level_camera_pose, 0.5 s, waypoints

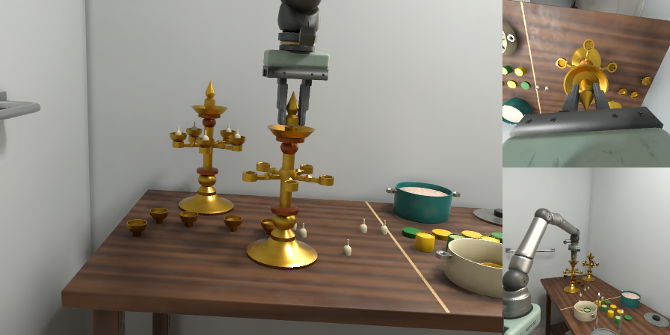R 81 105 874, 0 100 0, -99 0 -17, 26. Base. Camera 376, 1 23 97, 100 -5 0
R520526468500600500401500483026 B500500500

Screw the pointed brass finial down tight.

R520526468500600500434500575016
